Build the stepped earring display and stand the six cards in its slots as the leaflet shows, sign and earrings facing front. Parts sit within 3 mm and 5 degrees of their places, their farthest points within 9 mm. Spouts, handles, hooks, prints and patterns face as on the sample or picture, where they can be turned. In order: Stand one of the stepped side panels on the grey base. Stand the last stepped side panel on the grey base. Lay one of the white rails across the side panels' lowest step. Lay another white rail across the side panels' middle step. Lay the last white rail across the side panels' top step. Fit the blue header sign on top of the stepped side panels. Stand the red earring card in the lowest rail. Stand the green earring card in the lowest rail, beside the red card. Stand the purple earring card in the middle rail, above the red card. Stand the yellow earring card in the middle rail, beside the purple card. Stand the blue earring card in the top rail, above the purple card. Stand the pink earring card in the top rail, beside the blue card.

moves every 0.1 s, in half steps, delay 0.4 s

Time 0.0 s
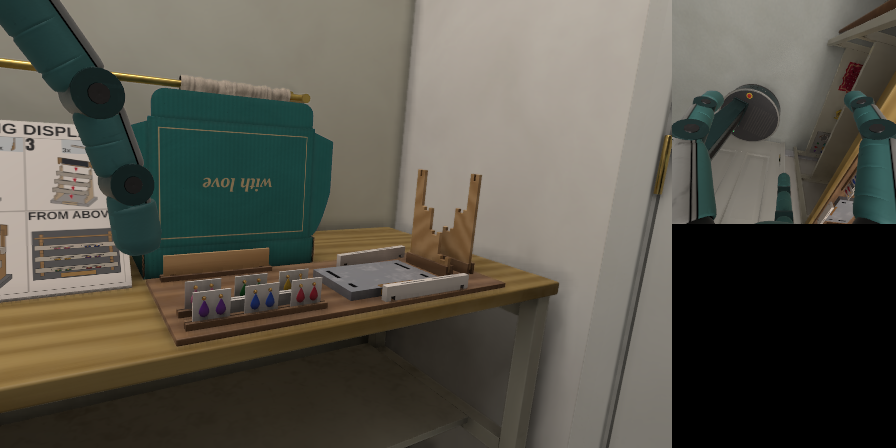C511 R467510280500600500476500597148t500416653i573542653m427542653e528462305

hold
B505500506
B517500521
B533501540
R498500506 B544502554
B547502557
B542502550
B529501535
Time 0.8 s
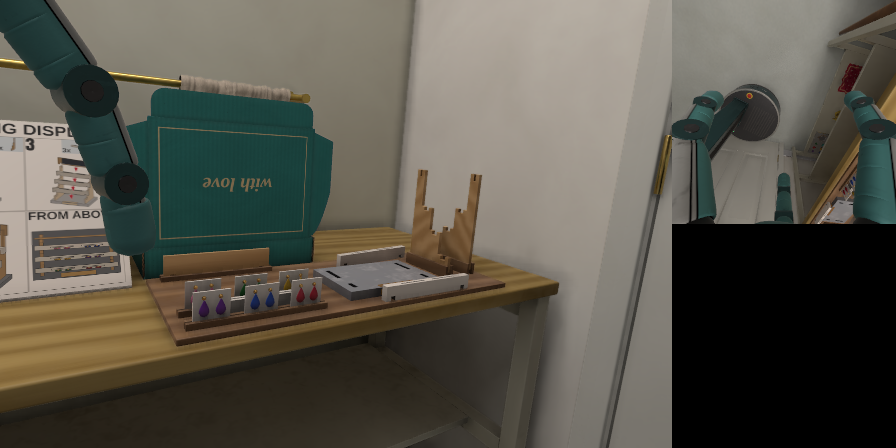C511 R467510279500600501473499596148t500416653i573542653m427542653e527462306

B512500515
hold
R508498491
hold
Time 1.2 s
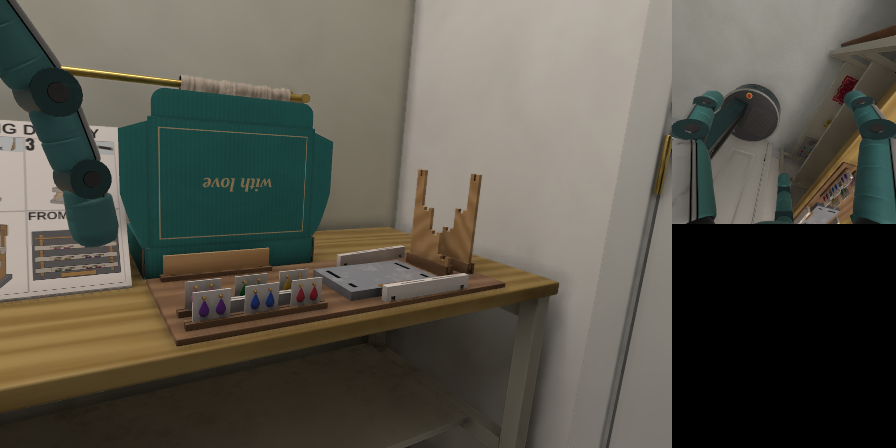C511 R464510280500600500459501591148t500416653i573542653m427542653e520462313

hold
hold
hold
hold
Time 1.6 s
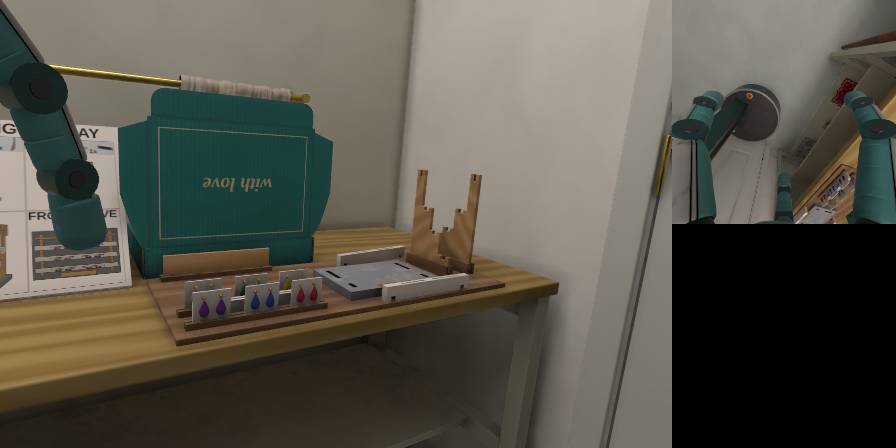C511 R464510278500600501457499590148t500416653i573542653m427542653e519462314

hold
hold
R500498503
R495496510498498504500t500506500i495497500m505497500
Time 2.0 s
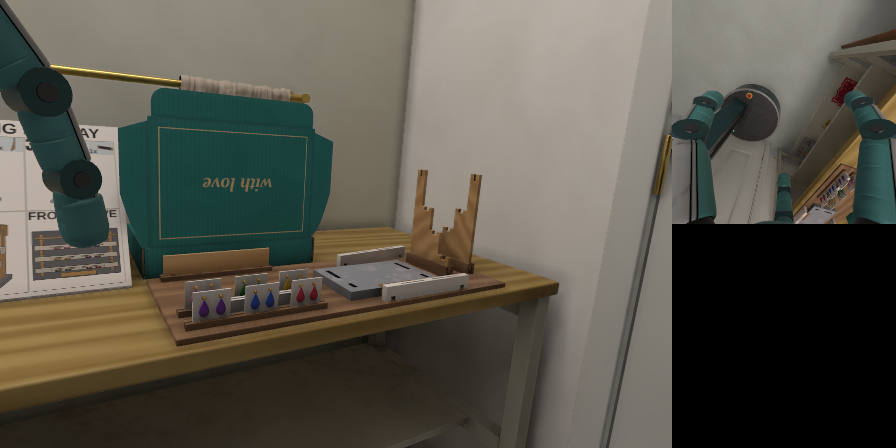C511 R464510279500600500458500591148t500416653i573542653m427542653e519462315

R492492515497496508500t500512500i490494500m510494500
R487490525495494515500t500511500i490494500m510494500
R484490536495492521500t500509500i491495500m509495500
R477490553496488528500t500506500i491495500m509495500
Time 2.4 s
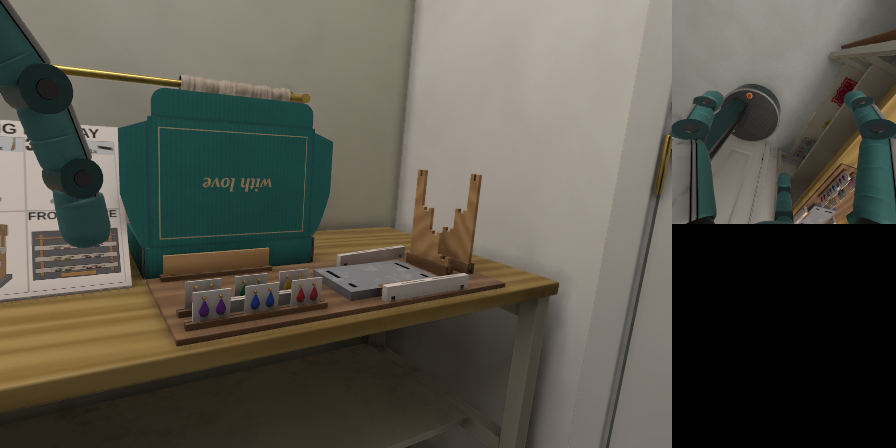C511 R464510279500600500458500591148t500416653i573542653m427542653e519462315

R472490565495486534500t500505500i491495500m509495500
R471492575500484535500t500505500i491495500m509495500
R470494581505484536500t500507500i491495500m509495500
R470492583511484536500t500508500i490495500m509495500
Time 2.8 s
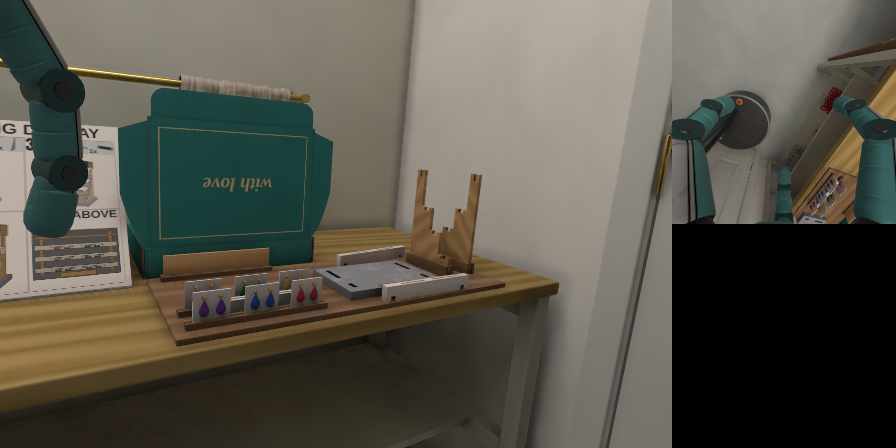C511 R461508285488599496453497588124t500429653i561535653m439535653e521465318

R473492586514484533500t500508500i490494500m510494500
R477494591518484532500t500508500i490494500m510494500
R479494597522484531500t500508500i490494500m510494500
R482494602527486527500t500508500i490494500m510494500
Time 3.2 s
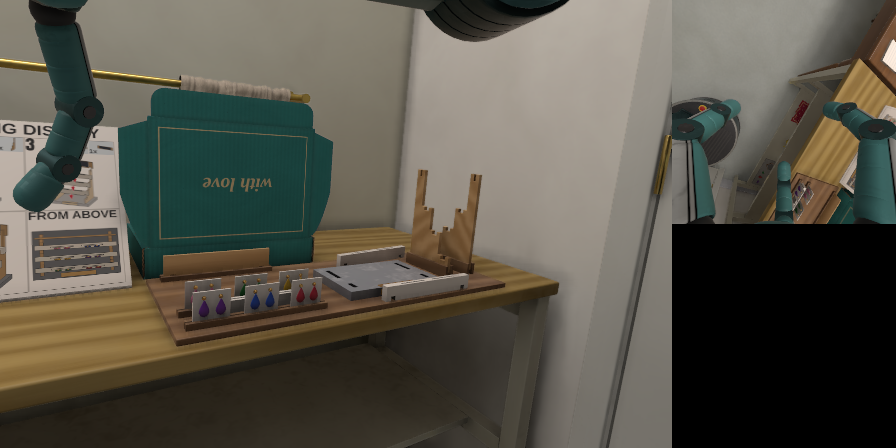C511 R454506301463593494446484582103t500437653i550529653m450529653e527470325

R484494605530488524500t500508500i489494500m511494500
R490496606533488519500t500511500i489494500m511494500
R496496609536490516500t500512500i489493500m511493500
R500494610538490512500t500512500i489494500m511493500
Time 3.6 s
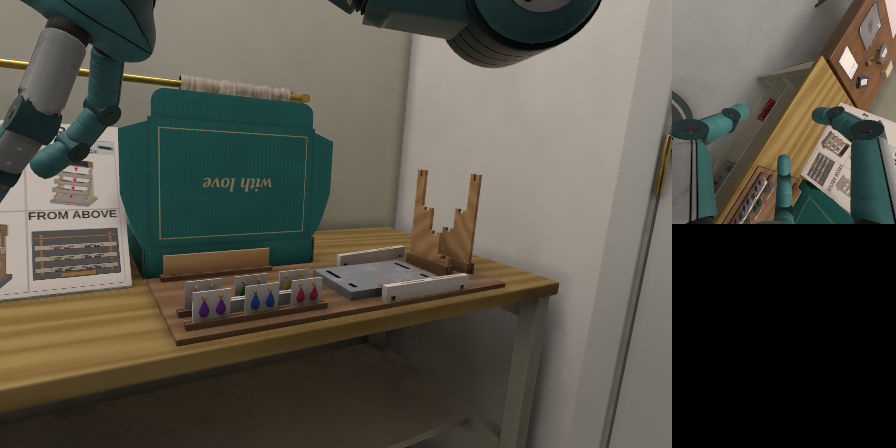C511 R448504320443582500443460572078t500447653i538522653m462522653e532473331

R504494612539492508500t500513499i495497499m505497499
R510494612540492502500t500513499i495497499m505497499
R514496611538494498500t500513500
R520496612537494493500t500506497i488493495m512493495
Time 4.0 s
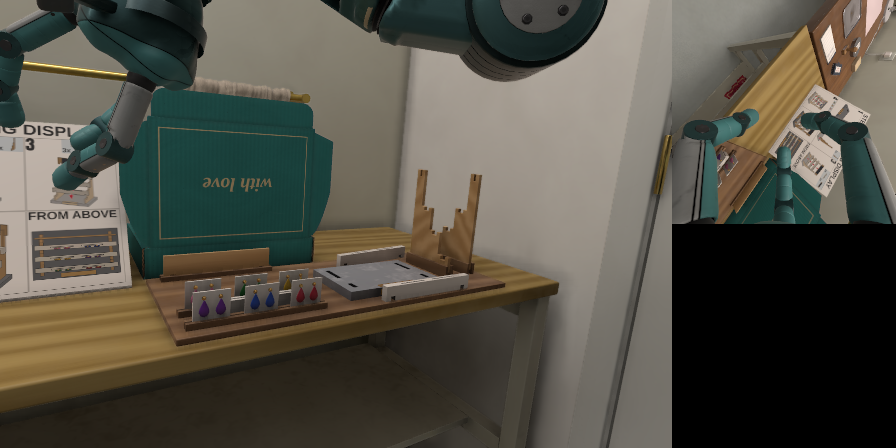C511 R446503343432572513444438555050t500460653i526515653m474515653e535475336

R524496610536494489500t500501500i499499500m501499500
R528494609533494483500t500502500i499499500m501499500
R534494607531494480500t500514496i488493494m512493494
R538496605528494477500t500500501i503502502m497502502
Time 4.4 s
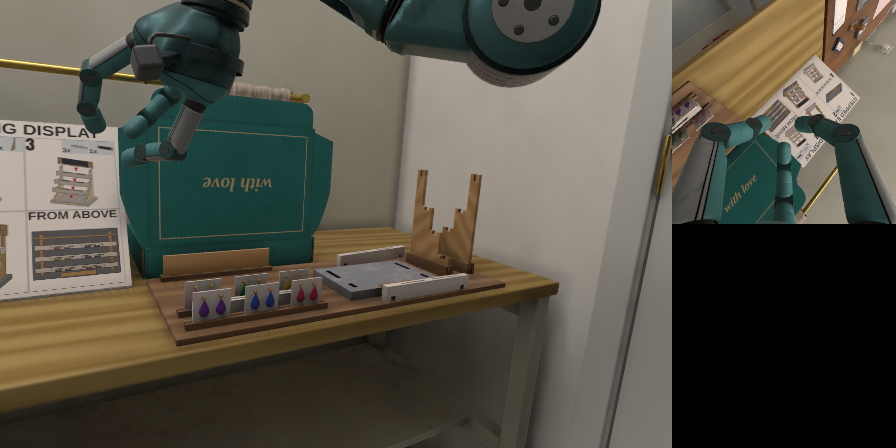C511 R448502367430566528442425532031t500475652i520511652m480511652e537475340

R543496604525494474500t500499501
R548496602523494471500t500494503i509505504m491505504
R554496599519492470500
R557494597514492468500
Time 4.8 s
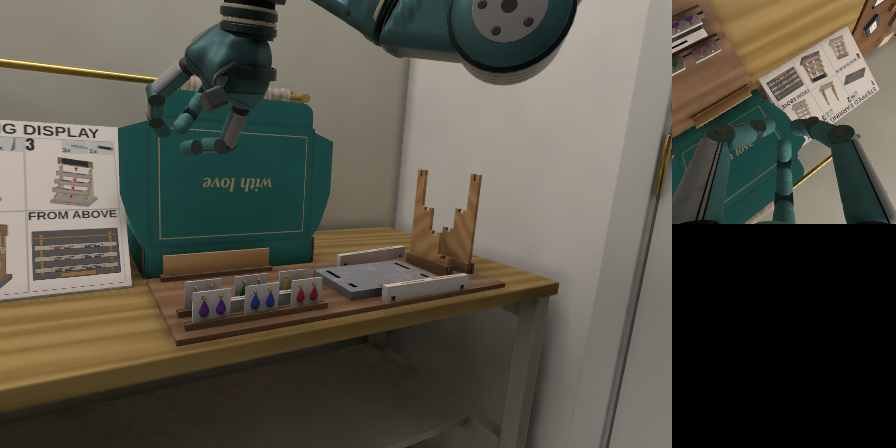C511 R455501390436566540432428512012t500483650i511507649m489507649e537474346

R561494595510490467500
R564496593507490466500
R570496590506488468500
R575496586503486468500
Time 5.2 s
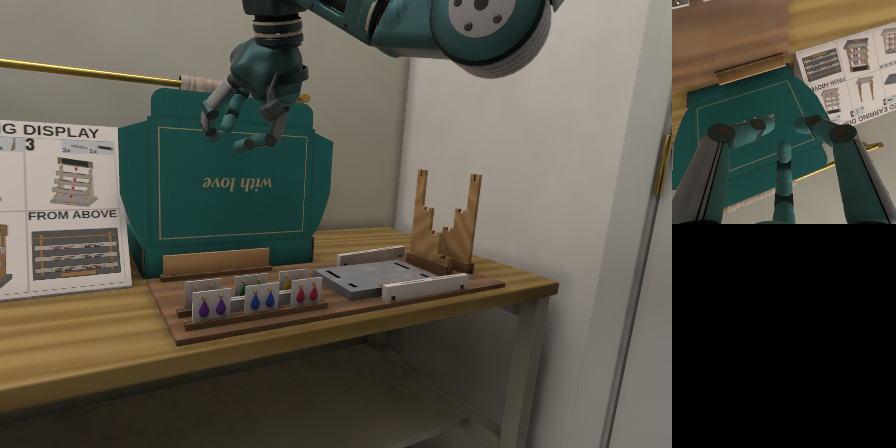C511 R466500412448572547418442498027t500478653i519511652m481511652e535472352

R578496583499486469500
R582498579497486470500
R585496577494484473500
R587496573494482476500
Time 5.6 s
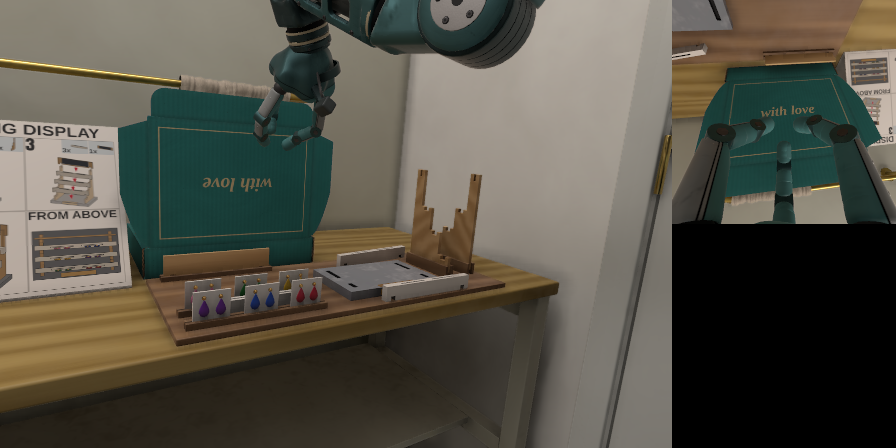C511 R480500431462580546408463488028t500478653i519511652m481511652e534468361

R591498569494482478500
R596498565494482481500
R599498559492482483500
R600500555495480486500
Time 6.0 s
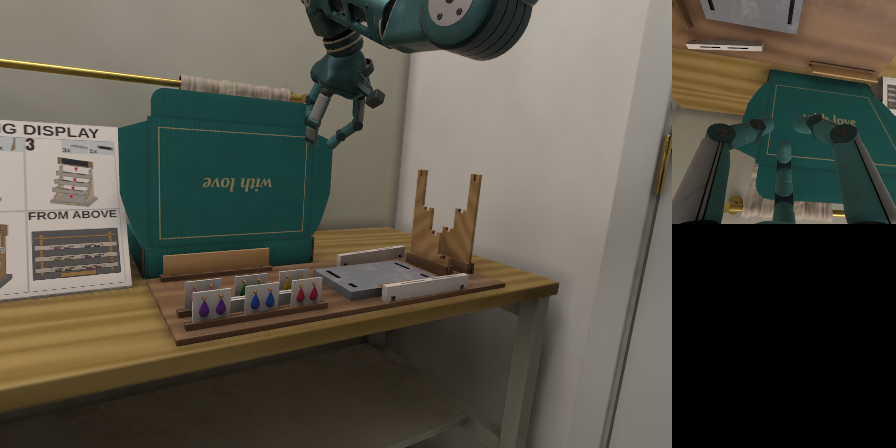C511 R498499447474588540404482478028t500478653i519511652m481511652e536465371

R602500551498480489500
R601502544499480493500
R597502539500482494500
R582504528503486495500
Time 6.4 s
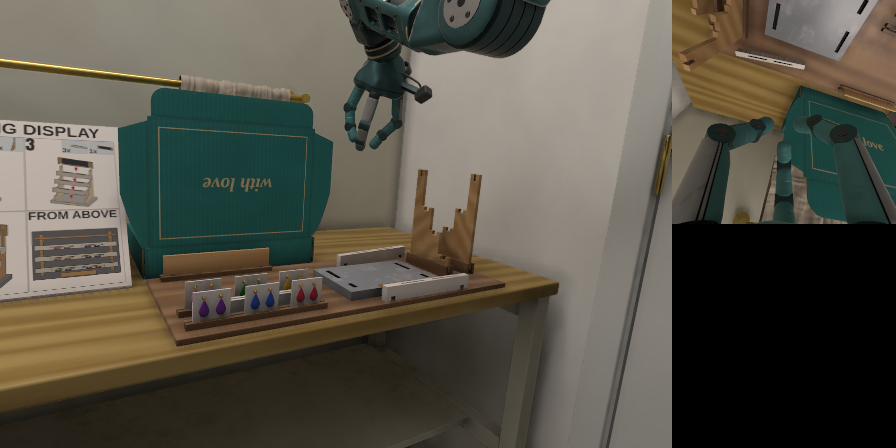C511 R518499460481593532406493465028t500478653i519511652m481511652e543462380

R563504519504490496500
R539506511503494497500
R519506507501496499500
R507504502
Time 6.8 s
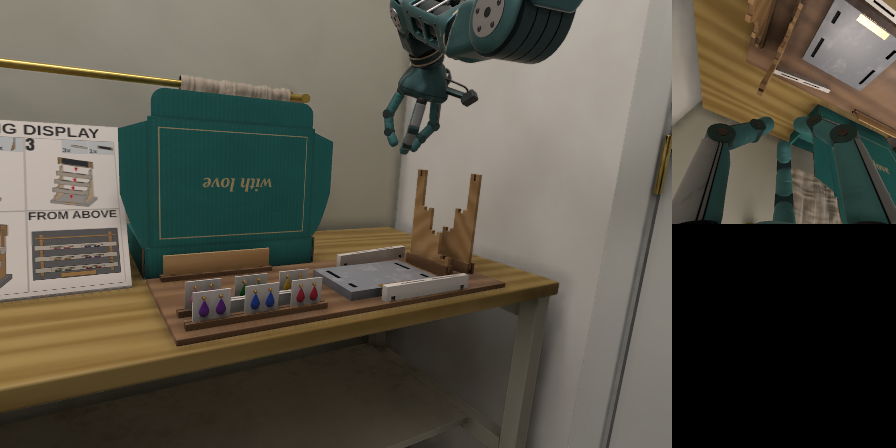C511 R539499469482594528412498453028t500478653i519511652m481511652e553463384

hold
hold
hold
hold
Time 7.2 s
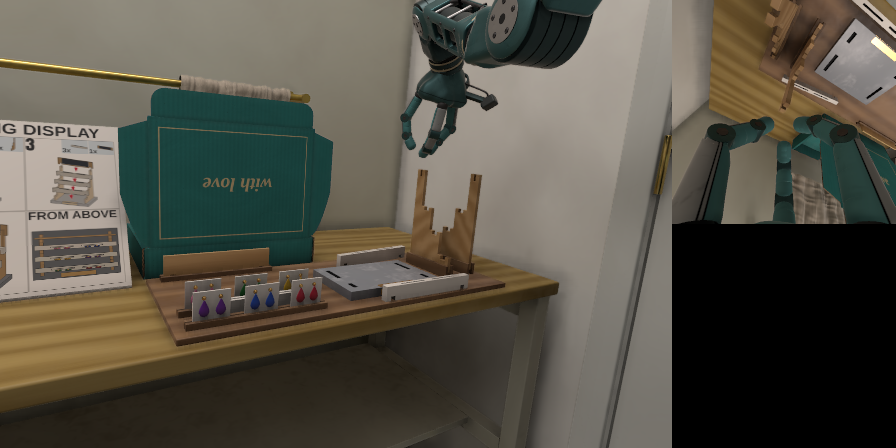C511 R546501472482594529414500449028t500478653i519511652m481511652e558464384

R501510501
R501522501
R503544503
R504558504
R504562502500498500500
R501554499t500501500
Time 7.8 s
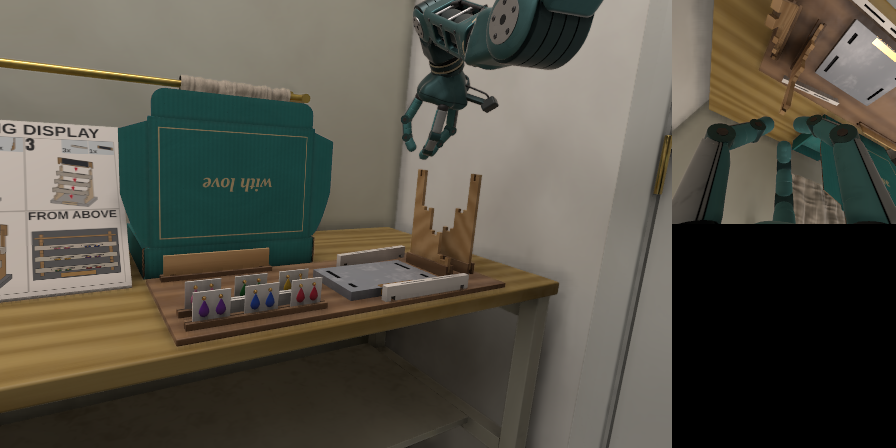C511 R546502472482594529414500449028t500478653i519511652m481511652e558464384

R500540500500500500500t500505498i494496497m506496497
R500524500t500502500i499499500m502499500
R500510500t500506498i492496497m508496497
Rt500510496i487493494m513493494
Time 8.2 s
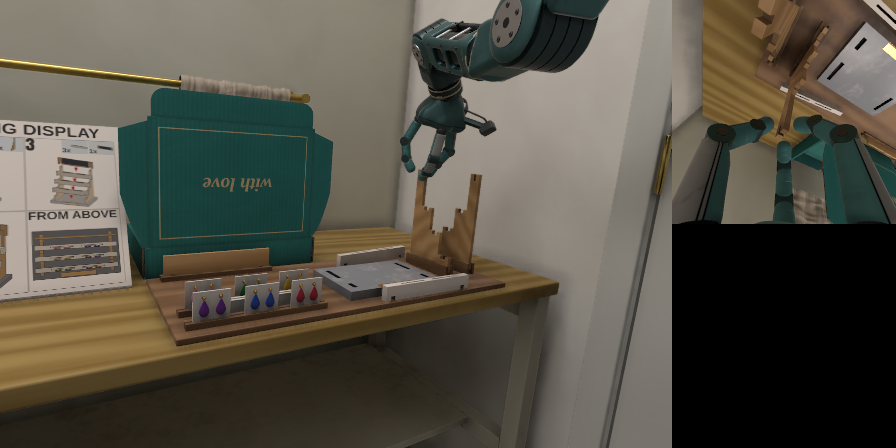C511 R547513472482594529415500448028t500478653i519511652m481511652e559465383

Rt500499501i502501501m498501501
Rt500496502i503502503m495503503
Rt500508497i492495496m508495496
Rt500523487i474485481m526485481
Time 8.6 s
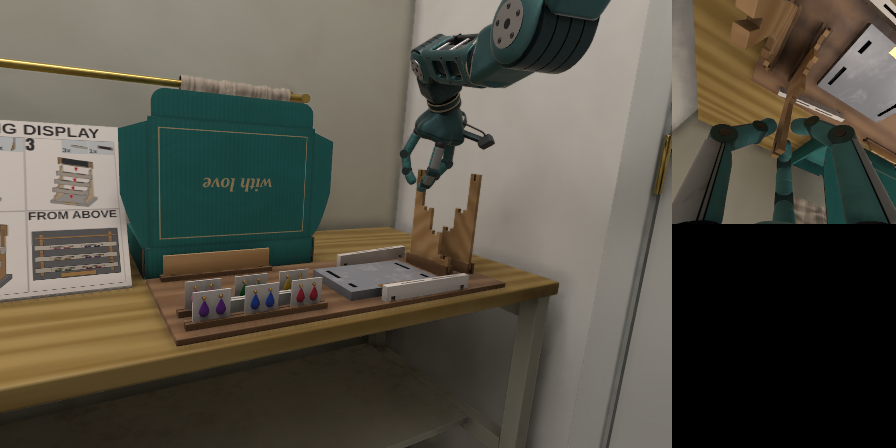C511 R547518472482594529414500448020t500481652i516509651m484509651e559465382

Rt500532479i464479467m537479467
R500498500i471483473m529483474
R500486500t500531478i473484475m527484476
R500474500t500530480i474484476m526484477
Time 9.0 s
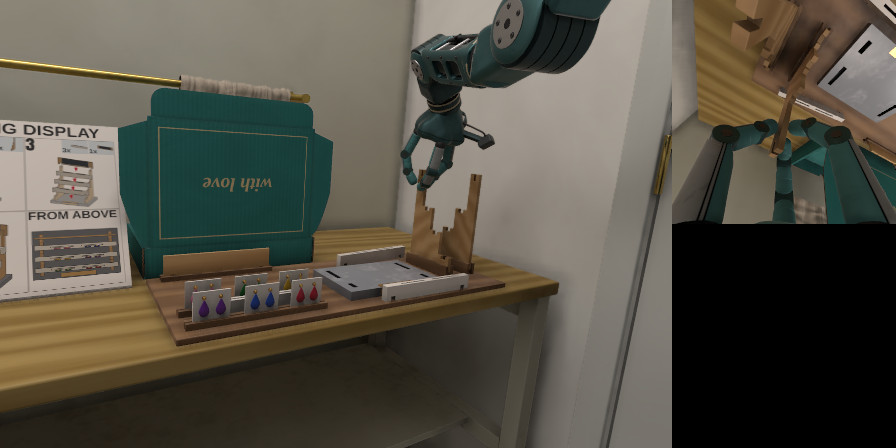C511 R547518472482594529414500448009t500485651i510506650m490506650e559465382

R500466500t500530479i474484476m526484477
R500466500
R500476500i474483476m526484476
R500490500i472484473m525484476
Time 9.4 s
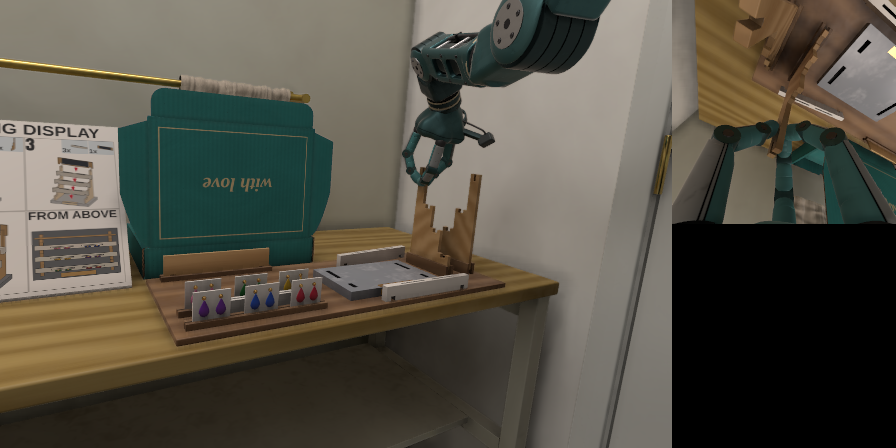C511 R547516472482594529414500448002t500485651i506503647m494503647e559465382

Rm525483477
Rm528484473
hold
hold
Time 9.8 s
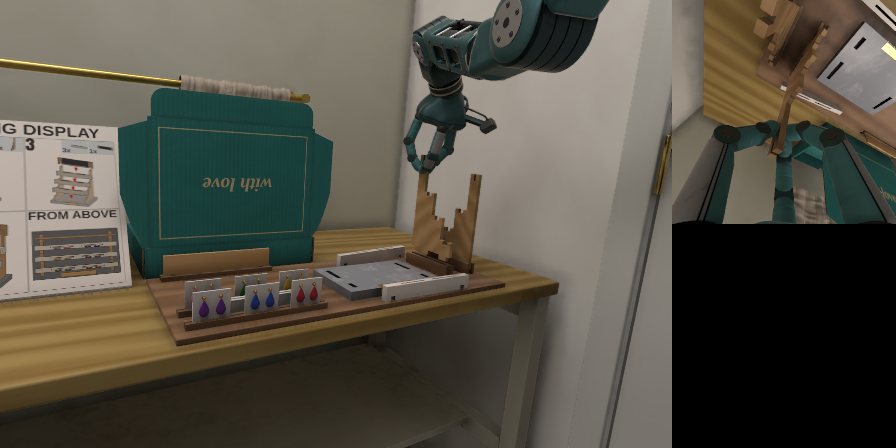C511 R547511472482594529414500448002t500485651i506503648m494503648e559465383

R492496494
R482492486
R466490474
R452490462
R435492448
R424494439
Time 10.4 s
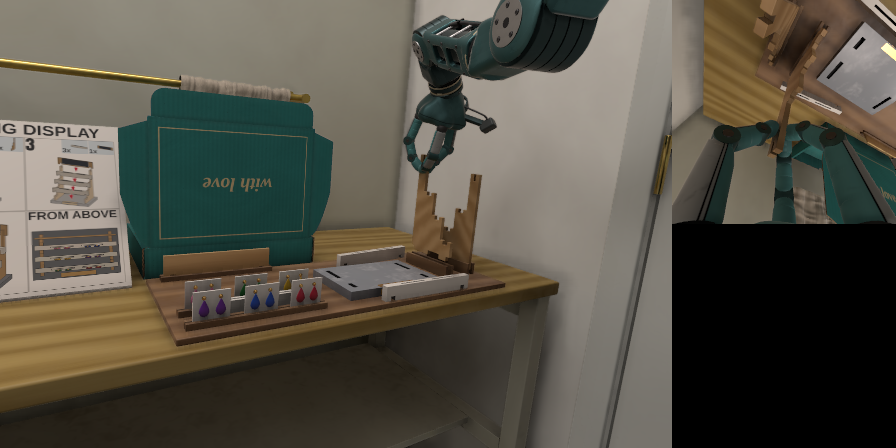C511 R547510472482594529414500448002t500485651i506503648m494503648e559465383

R416494436
R416498433497500500500
R416500433
R417502435
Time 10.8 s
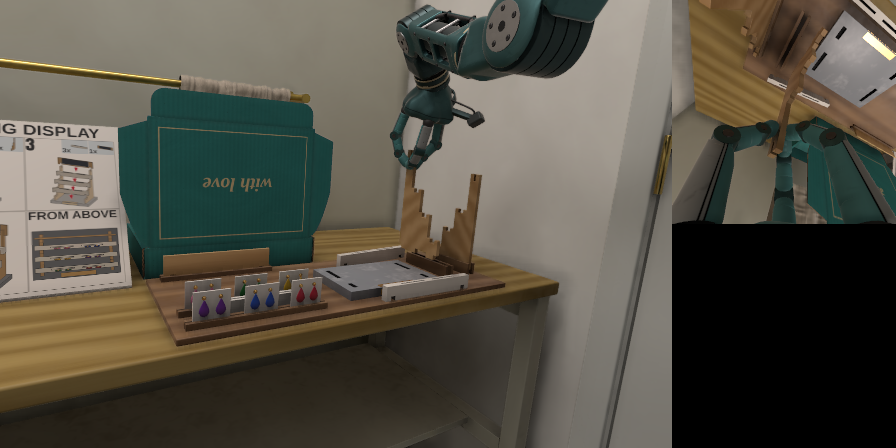C511 R537509464482594529414500448002t500485651i506503648m494503648e555468378

R420504438
R427506442
R443510454
R459510467
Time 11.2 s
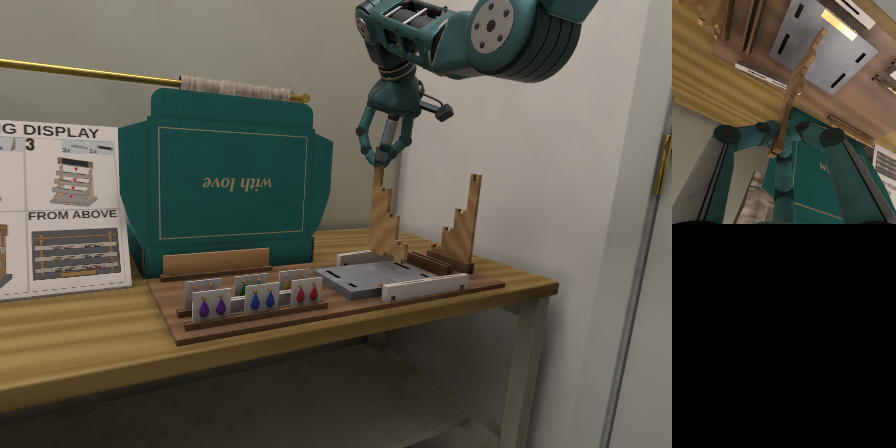C511 R520508451483594529414500448002t500485651i506503648m494503648e548470371

R474510480
R486508491
R496506498
R500502500
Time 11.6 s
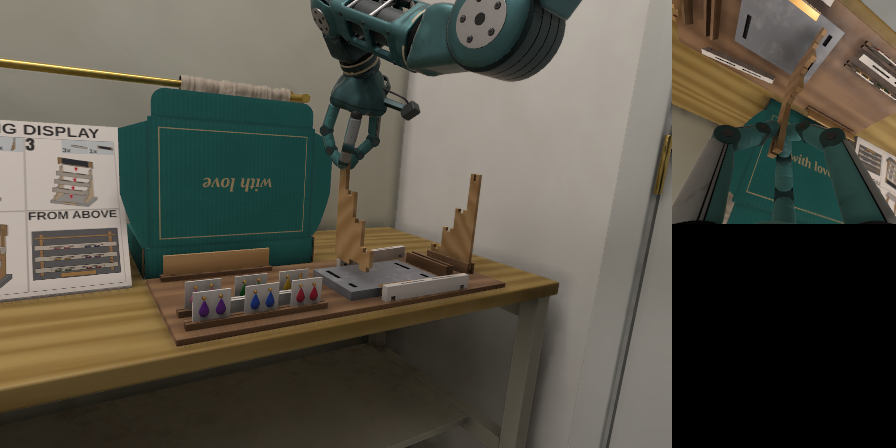C511 R505509439483594529414500448002t500485651i506503648m494503648e542470365

hold
hold
hold
R500502500
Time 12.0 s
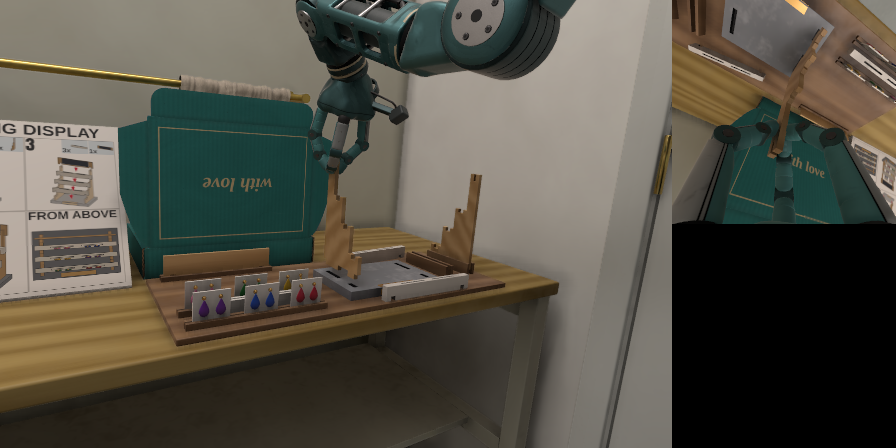C511 R501511436483594528414500448002t500485651i506503648m494503648e541470364

R500506500
R500510500499498499500
R500512500
R500512500
R500512500
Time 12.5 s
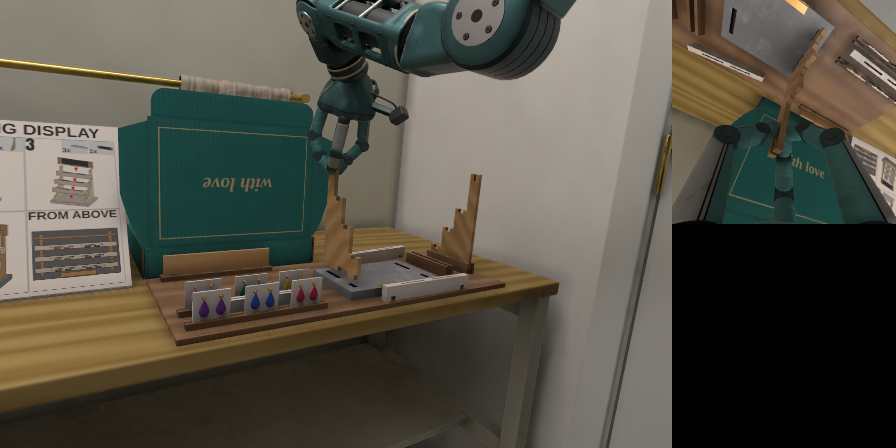C511 R501512436482594528414499448002t500485651i506503648m494503648e541470364

R500512500
R500510500
R501512499
R501514499
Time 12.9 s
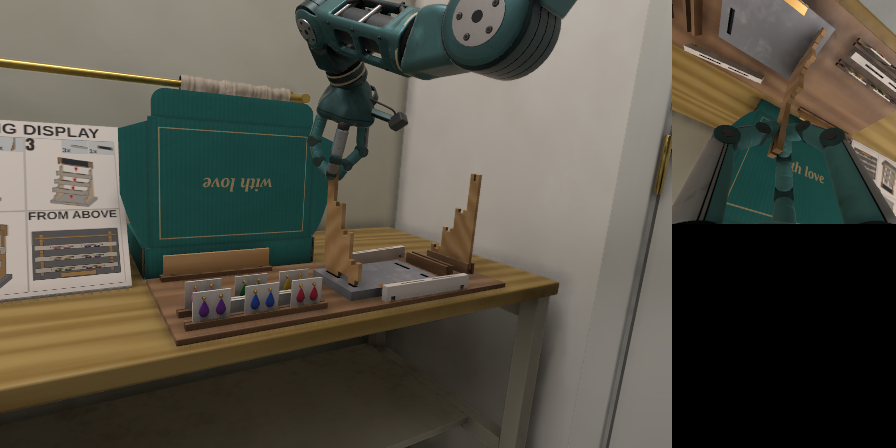C511 R501514436483595528415500448002t500485651i506503648m494503648e541470364

R503516497
R503516495
R505518493
R505520493
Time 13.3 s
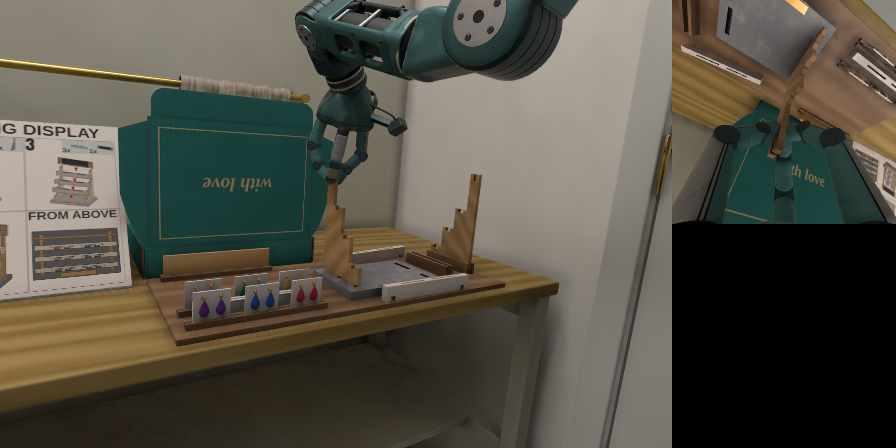C511 R501516436483594528415500448002t500485651i506503648m494503648e541471364

R505524493
R505526493
Rt500530480
hold
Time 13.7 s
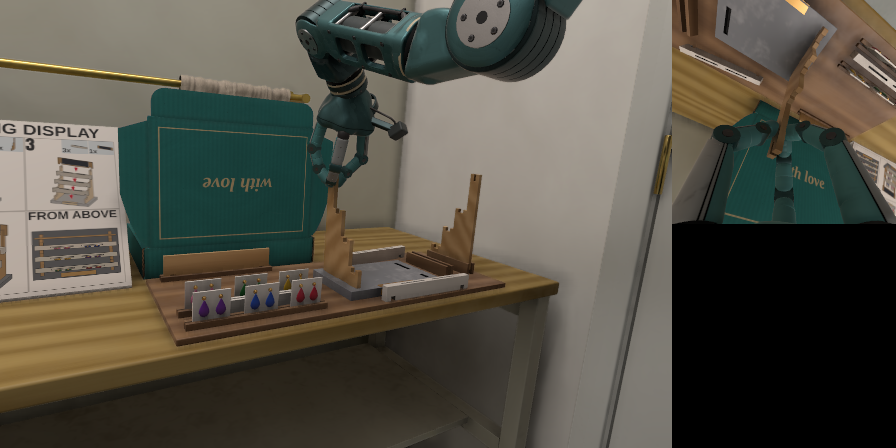C511 R501517436482594529415500448002t500485651i505503647m495503647e542471363

hold
hold
hold
R503512497497500500500
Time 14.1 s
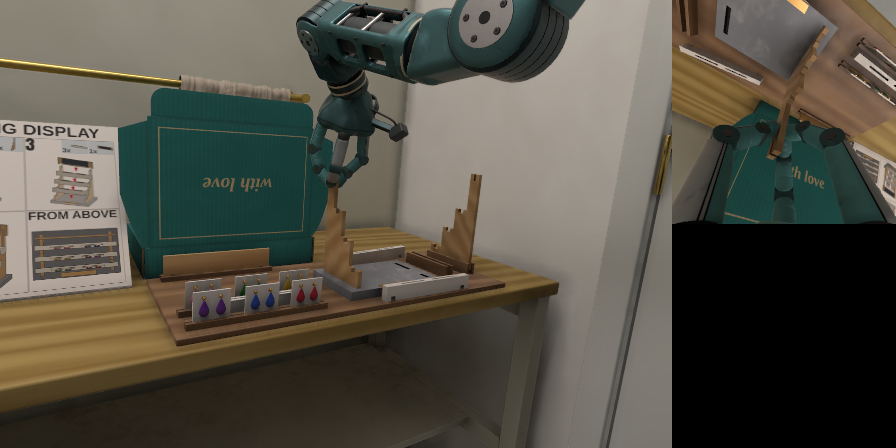C511 R501517436482594529415500448002t500485650i505503647m495503647e542471363

R500502500500500500500t500523487i478487482m522487482
R499500501t500508496i492495495m508495495
Rt500499500i501500500m499500500
Rt500499500
Rt500499500i501501500m499501500
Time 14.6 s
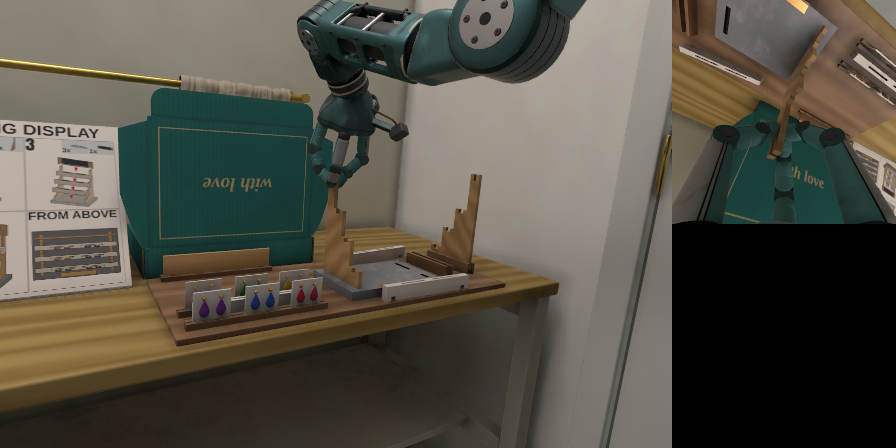C511 R501517436482594529415500448002t500485650i505503647m495503647e542471363

Rt500499500i501501500m499501500
hold
Rt500499499
Ri500500499
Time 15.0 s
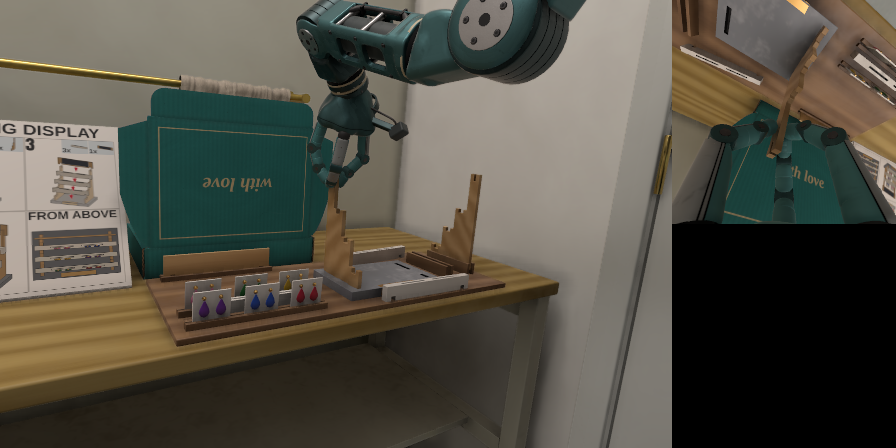C511 R501517436482594529415500448006t500482651i507504648m493504648e542472363

Rm499500499
R500498500
R501488501
R501476501i501500500m499500500
R500460500
R500450500
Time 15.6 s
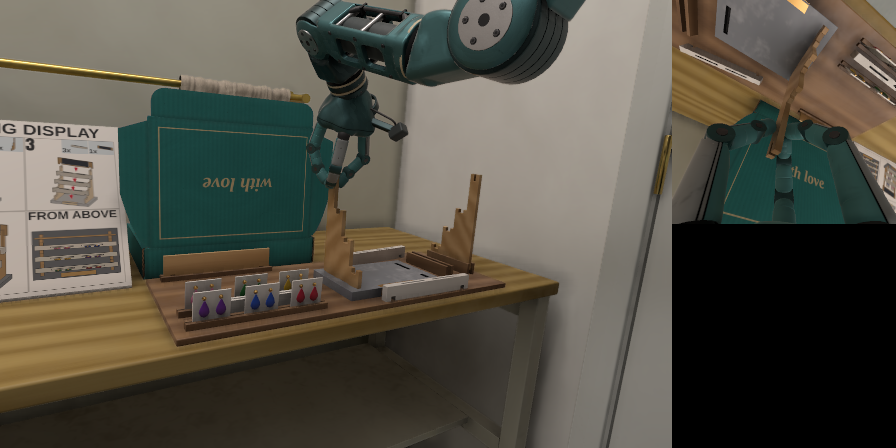C511 R501517436482594529415500448009t500481650i508505647m492505648e542472363

R504454502499500499500t500501500
R510466505i501501501m499501501
R521478508496500498500t500499501i506504503m494503503
R530486513495500497500t500498502i508505504m492505504
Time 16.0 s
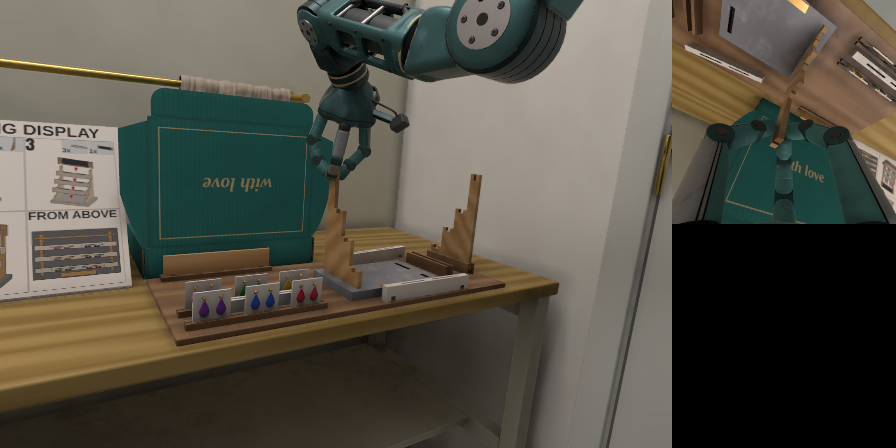C511 R501512436482594529415500448010t500481650i509505647m491505647e542471363

R543490518492500494500t500497502i508505504m492505504
R554494521489500494500
R569494526485500492500i503502501m497502501
R583494533484500491500m498501501
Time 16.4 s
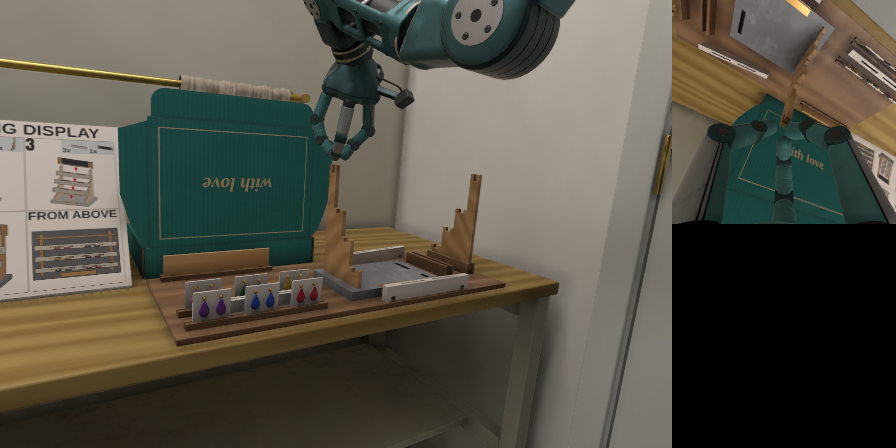C511 R503505436483594528415500448012t500481650i510506648m490506648e541470365

R596496540482500489500t500499500
R601498541481500488500
R604498541481500488500
R604500541482500486500
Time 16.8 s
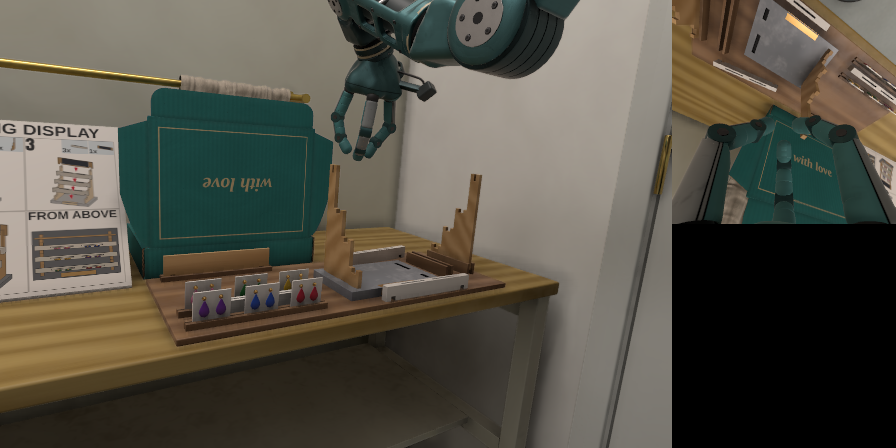C511 R514503441487597521415499448025t500479652i518510652m482510652e544469370

R604502541482500486500
R603502542481502488500i501500500
R598504541482500489500
R593506538484500488500
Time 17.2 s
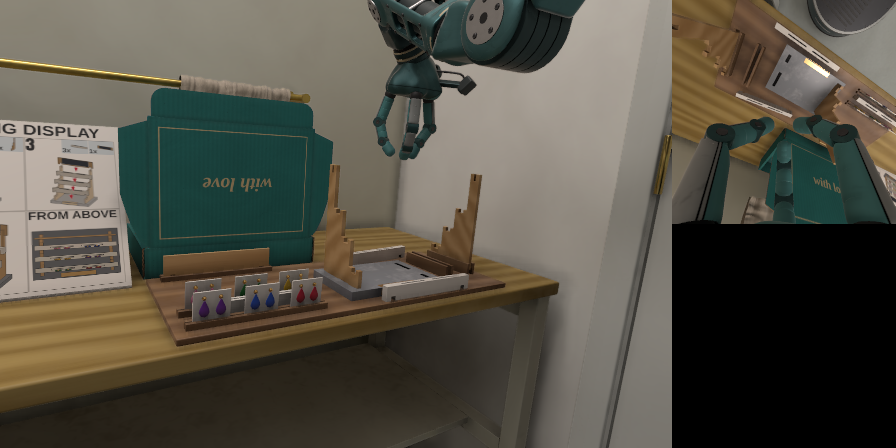C511 R535502448495600507415499448027t500478652i519511652m481511653e550466379

R575508529488500489500
R554506521490500492500
R532506512
R517504507497500497500
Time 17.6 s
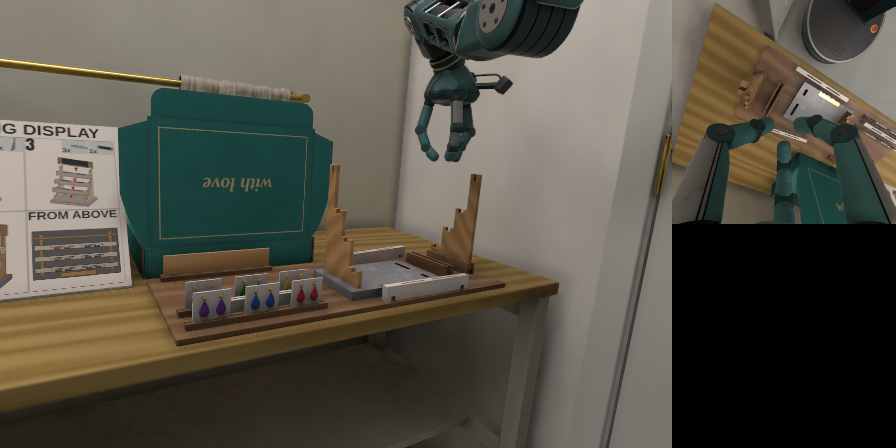C511 R557503457503600493415499448028t500478652i519511652m481511653e557459389

R505504503
hold
hold
hold
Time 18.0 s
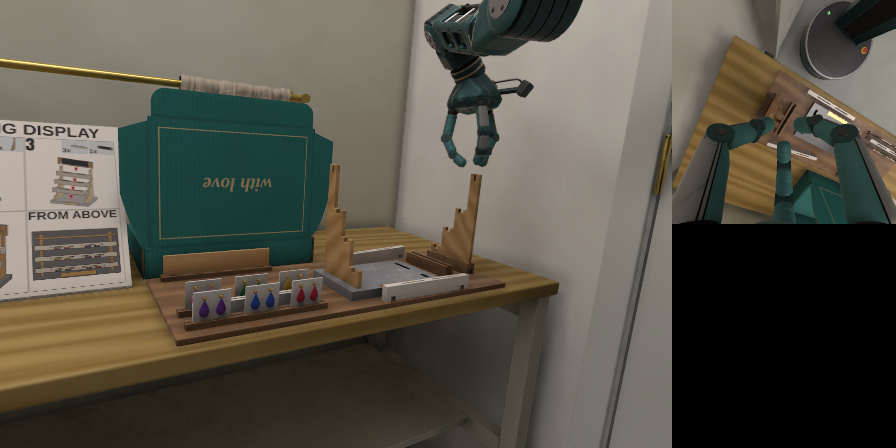C511 R570505461508599485415499448028t500478652i519511652m481511653e561453396

hold
R499514499
R499528499
R499546499
R500556500t500502500i498499500m501499500
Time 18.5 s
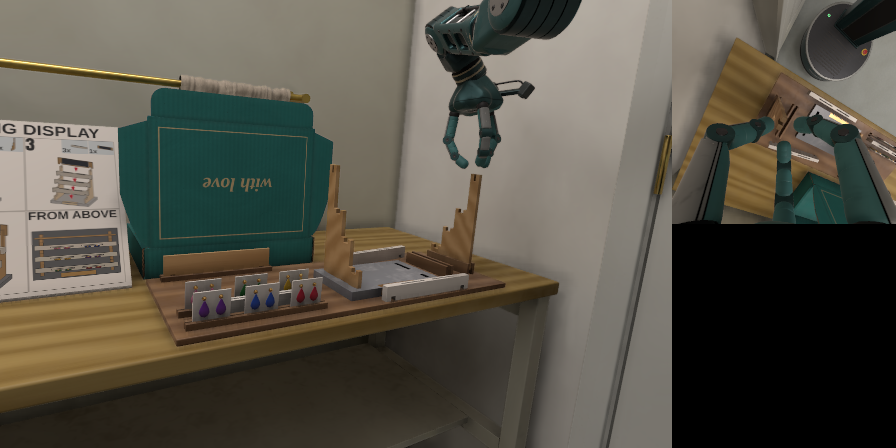C511 R570505462509598485415500448028t500478652i519511652m481511653e561453396

R500548500t500505498i493496497m508495496
R500530500t500501500i499499500m501499500
R500514500t500506498i493496497m509495496
Rt500512495i485492492m515491492
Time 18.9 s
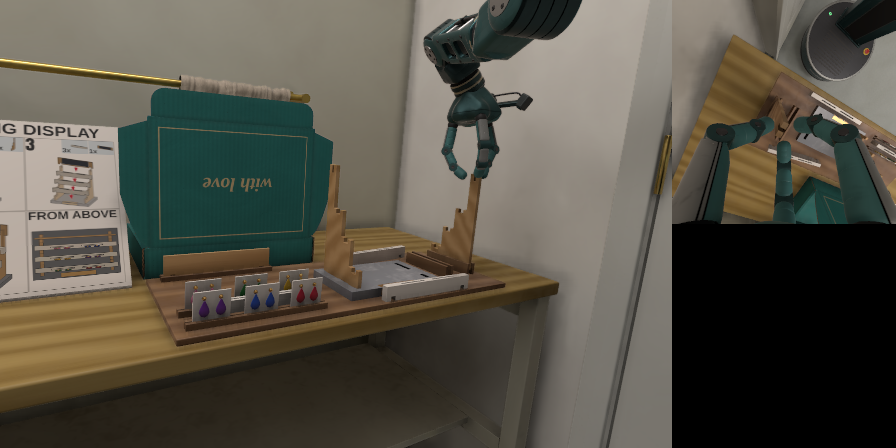C511 R570512461509598484415500448028t500478652i519511652m481511653e561453396

Rt500501500i498499500m502499500
Rt500495502i506503503m494503503
Rt500508496i494497497m507496496
Rt500522488i476486483m524486482
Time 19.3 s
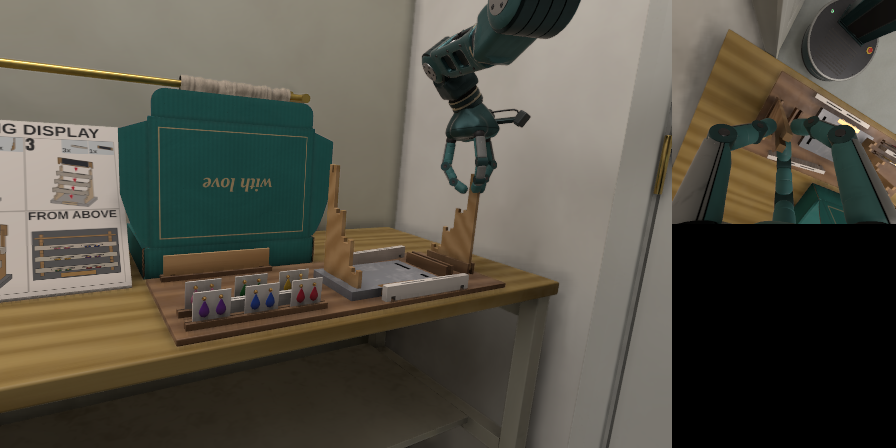C511 R570518462509598485415500448016t500482651i514508650m487507650e561452397

Rt500530480i465480469m535480468
R500498500i471483475m530483473
R500486500t500530480i474485477m527484475
R500474500m527484476
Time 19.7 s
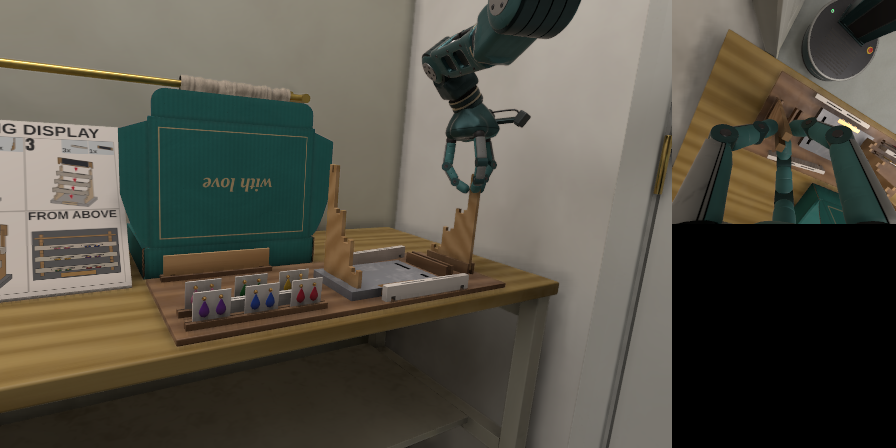C511 R570518461509598485415500448009t500485650i511506649m490506649e561452397

R500466500t500529481i475485477
R500464500i475485477m526484475
R501476501i473484474m526483475
Rm526483475
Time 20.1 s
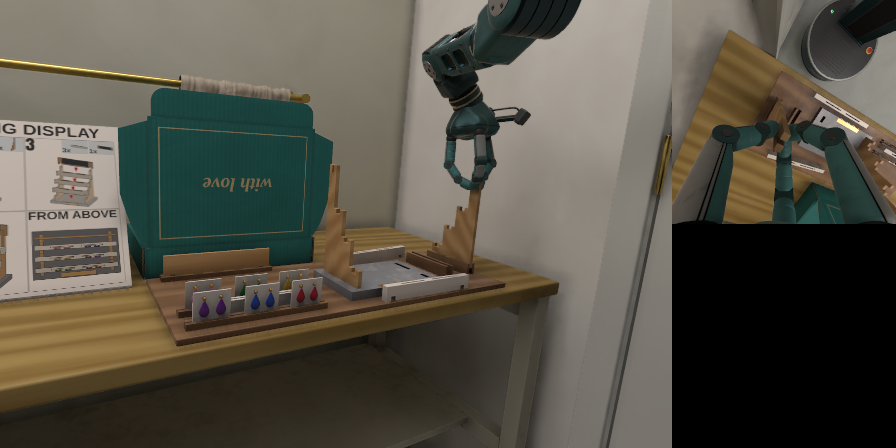C511 R570516461509598485415500448002t500485650i506503647m494503647e561453397

Ri473484475m526483476
Rm528484473
hold
hold
